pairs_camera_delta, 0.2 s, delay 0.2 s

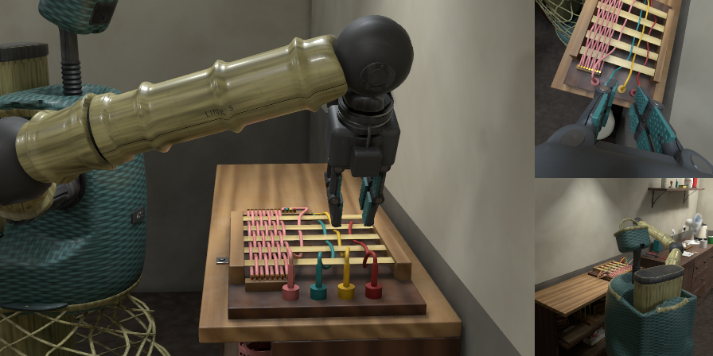R 112 34 890, -2 73 69, 100 -2 5, 30. Base. Camera 432, 0 -97 -26

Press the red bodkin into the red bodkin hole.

position x=+0 y=+1 z=+2 rotation rx=-0.1 ry=+0.0 rz=+0.0 | base forward=+0 left=+0 turn_left=+0.0
